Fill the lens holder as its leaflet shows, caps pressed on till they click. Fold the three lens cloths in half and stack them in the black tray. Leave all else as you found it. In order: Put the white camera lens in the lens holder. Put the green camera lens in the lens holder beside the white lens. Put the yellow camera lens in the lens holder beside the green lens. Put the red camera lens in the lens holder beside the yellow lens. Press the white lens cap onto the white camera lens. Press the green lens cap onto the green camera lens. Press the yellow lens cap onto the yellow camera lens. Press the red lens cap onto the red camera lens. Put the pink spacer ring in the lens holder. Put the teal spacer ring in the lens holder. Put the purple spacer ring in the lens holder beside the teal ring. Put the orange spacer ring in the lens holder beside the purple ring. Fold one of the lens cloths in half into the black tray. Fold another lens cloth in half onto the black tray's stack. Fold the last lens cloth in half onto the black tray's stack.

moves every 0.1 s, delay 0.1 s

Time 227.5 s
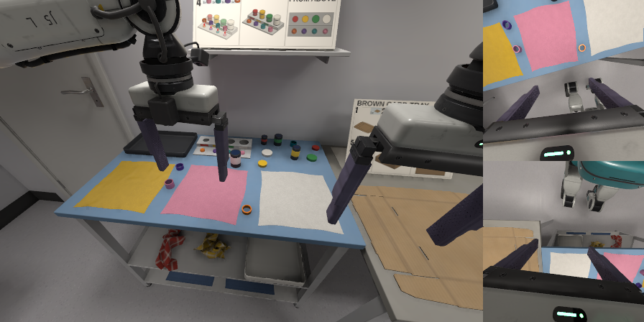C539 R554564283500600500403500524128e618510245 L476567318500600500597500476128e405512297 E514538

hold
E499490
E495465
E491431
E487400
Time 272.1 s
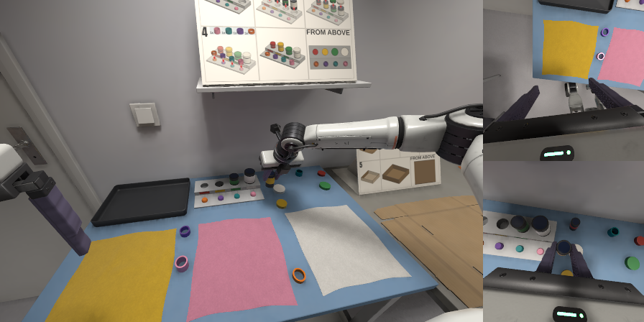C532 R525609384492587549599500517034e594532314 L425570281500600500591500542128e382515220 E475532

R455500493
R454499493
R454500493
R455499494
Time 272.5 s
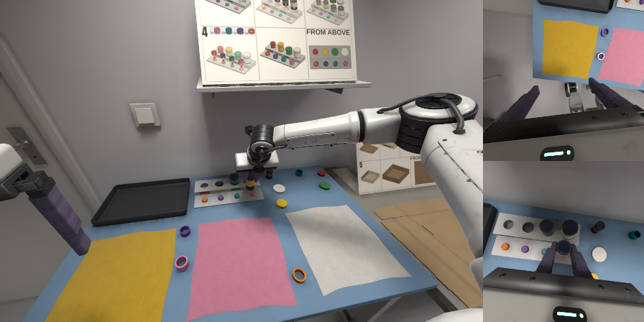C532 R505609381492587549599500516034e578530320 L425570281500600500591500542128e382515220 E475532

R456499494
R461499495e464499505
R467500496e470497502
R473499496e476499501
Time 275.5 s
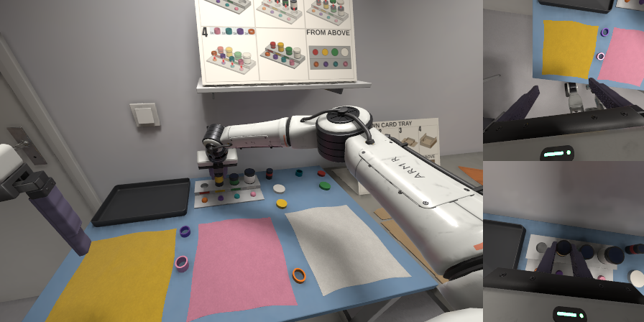C532 R479613391491587549599500517034e549537323 L425570281500600500591500542128e382515220 E475532

hold
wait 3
R500501501
R500504501
R500505500
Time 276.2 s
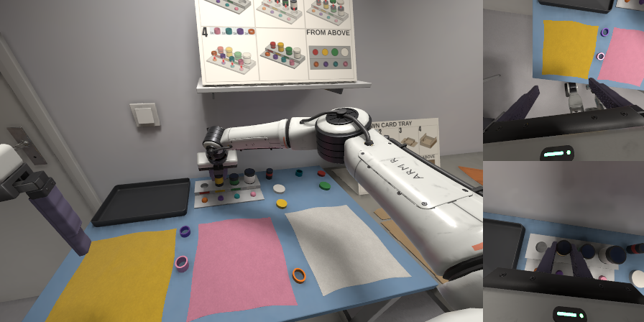C532 R479615391491587549599500517034e549538323 L425570281500600500591500542128e382515220 E475532

R500505499
R500505499
R500505500
hold
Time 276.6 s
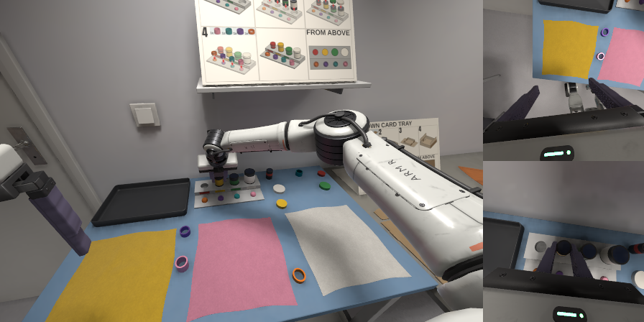C532 R479617391491587549599500517034e549539323 L425570281500600500591500542128e382515220 E475532

hold
hold
R500502500500500500510
R500502500500500500509
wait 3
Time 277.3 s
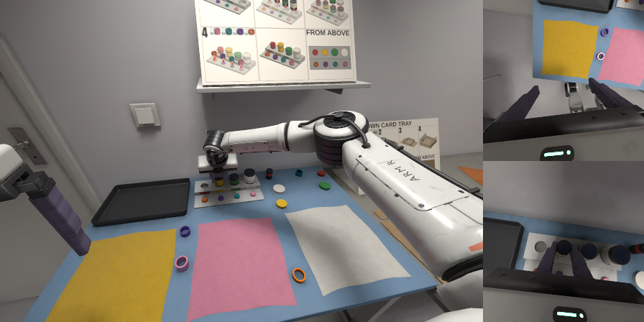C532 R479617391491587549599500517041e548539323 L425570281500600500591500542128e382515220 E475532

R500500500
R500497500
R501493500
R500487500
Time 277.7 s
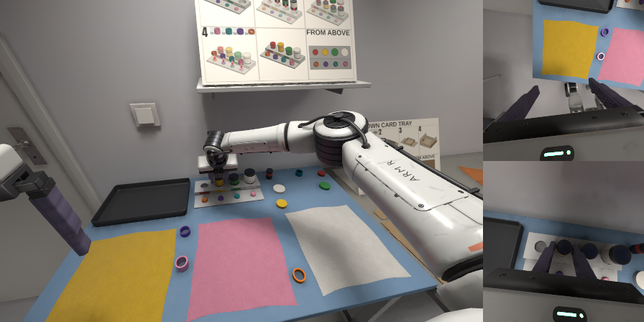C532 R479617391491587549599500517043e549539323 L425570281500600500591500542128e382515220 E475532

R500481500
R500478500
R500479500
R500483500
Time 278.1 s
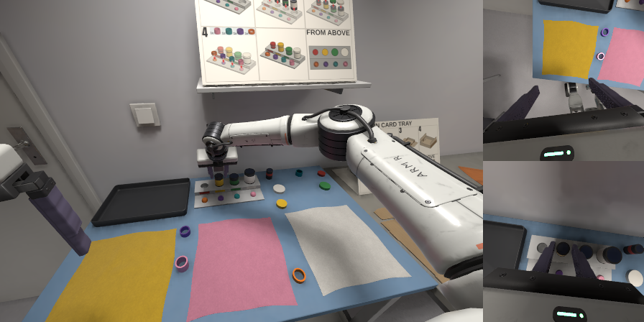C532 R479609391491586549599500517043e550534323 L425570281500600500591500542128e382515220 E475532

R500489500
R500494500
hold
hold
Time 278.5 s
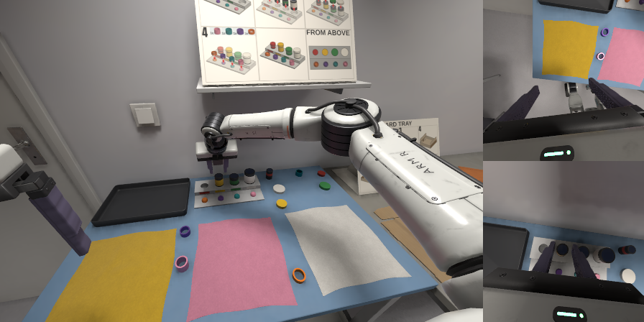C532 R479604391491587549599500517043e550533323 L425570281500600500591500542128e382515220 E475532

hold
R504500502
R509501503
R517500506
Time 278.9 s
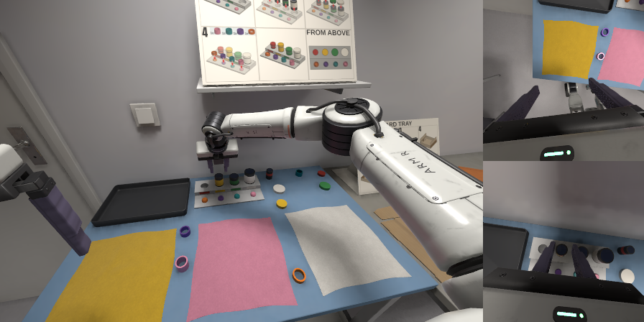C532 R480604392491587549599500517043e551533323 L425570281500600500591500542128e382515220 E475532

R525500508500500500503e518496501
R533500511
R538501512
R541501513
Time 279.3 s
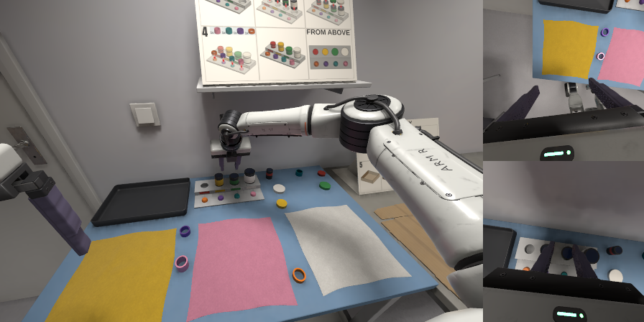C532 R494604396491586550599500517046e562532323 L425570281500600500591500542128e382515220 E475532

R542500514
R542500514
R542501514500500500503
R541501514
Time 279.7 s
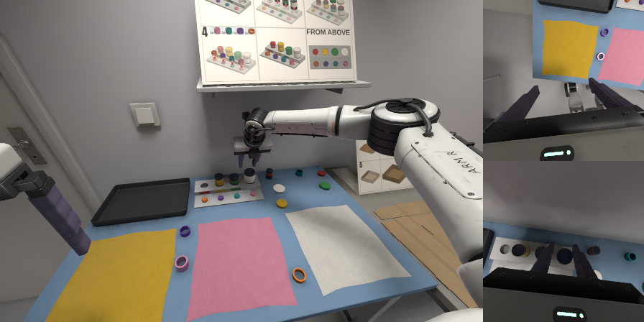C532 R513604402491586550599500517049e576533321 L425570281500600500591500542128e382515220 E475532

R539500513
R534500511
R529501509e513498496
R522501507e509499497
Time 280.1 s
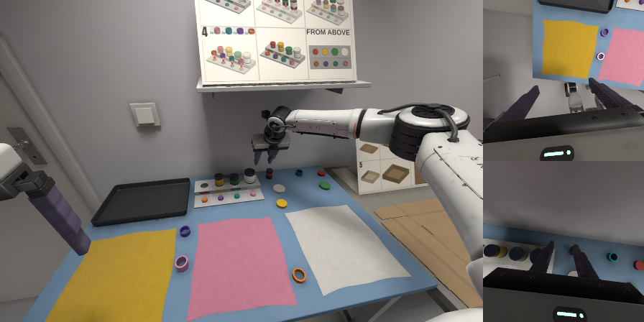C532 R528605407491587549599500517049e584534319 L425570281500600500591500542128e382515220 E475532

R517501506
R513505504
R508508503
R503513501
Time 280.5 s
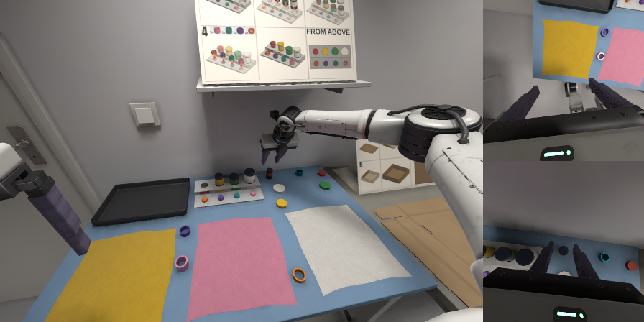C532 R533606409491586549599500517049e587535318 L425570281500600500591500542128e382515220 E475532

R501517501
R500519500
R500519500
R500518500
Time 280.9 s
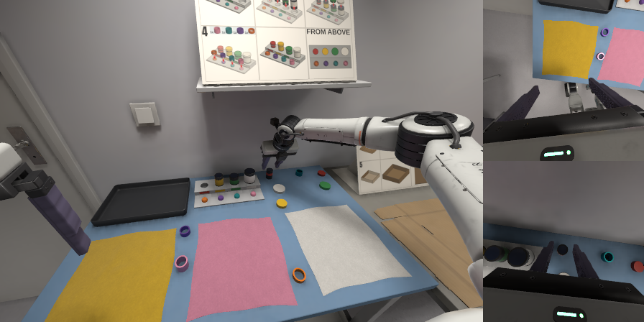C532 R534614409491586549599500517049e586539319 L425570281500600500591500542128e382515220 E475532

R500516500
R500512500
R500507500
R500503500
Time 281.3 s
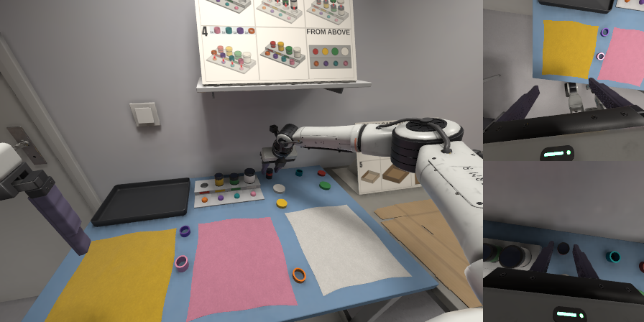C532 R534619409491586549599500517049e585541319 L425570281500600500591500542128e382515220 E475532

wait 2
R500500500500500500460
R500500500500500500460
R500500500500500500460
hold
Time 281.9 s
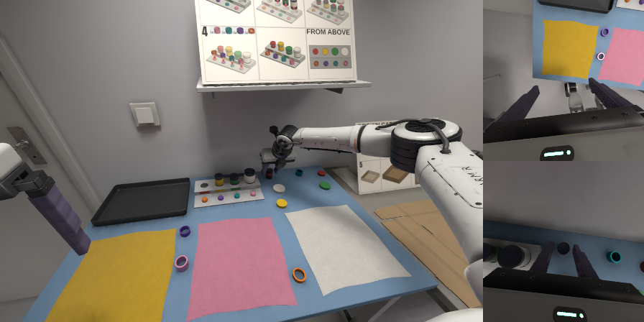C532 R534620409491586550599500517041e585541320 L425570281500600500591500542128e382515220 E475532

R500500500500500500460
hold
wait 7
R500496500
R500491500
